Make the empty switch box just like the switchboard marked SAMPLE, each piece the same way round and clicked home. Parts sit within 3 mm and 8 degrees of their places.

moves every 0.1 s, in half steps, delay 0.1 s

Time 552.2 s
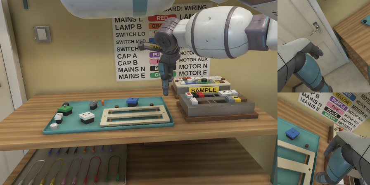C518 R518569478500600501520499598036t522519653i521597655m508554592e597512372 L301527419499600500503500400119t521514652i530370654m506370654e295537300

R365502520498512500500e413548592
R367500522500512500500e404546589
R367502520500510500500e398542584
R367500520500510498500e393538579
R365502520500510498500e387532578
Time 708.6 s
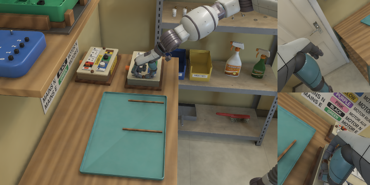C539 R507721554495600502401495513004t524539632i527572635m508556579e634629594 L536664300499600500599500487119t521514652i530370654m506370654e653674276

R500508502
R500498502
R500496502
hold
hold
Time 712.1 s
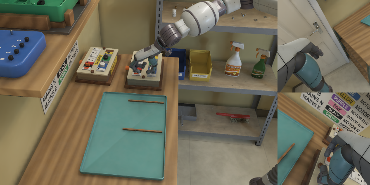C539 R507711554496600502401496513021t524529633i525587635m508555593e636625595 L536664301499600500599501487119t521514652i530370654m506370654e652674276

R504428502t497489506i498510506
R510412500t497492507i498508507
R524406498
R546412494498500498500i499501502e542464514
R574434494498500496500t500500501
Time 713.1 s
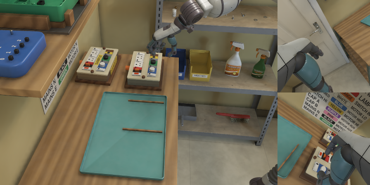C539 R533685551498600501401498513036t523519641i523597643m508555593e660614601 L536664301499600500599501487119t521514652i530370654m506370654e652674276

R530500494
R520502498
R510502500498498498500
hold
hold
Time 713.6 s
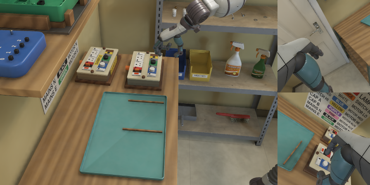C539 R537685550500600500401500512036t523519641i523597643m508555593e664613601 L536664301499600500599500487119t521514652i530370654m506370654e652674276

hold
hold
hold
hold
hold
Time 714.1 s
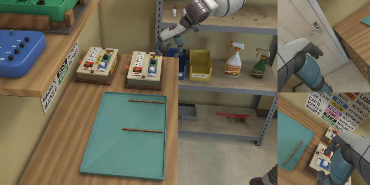C539 R537685550500600500401500512036t523519641i523597643m508555593e664613601 L536664301499600500599500487119t521514652i530370654m506370654e652674276

hold
hold
hold
hold
hold
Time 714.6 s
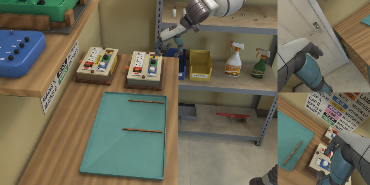C539 R537685550500600500401500512036t523519641i523597643m508555593e664613601 L536664301499600500599500487119t521514652i530370654m506370654e652674276

done
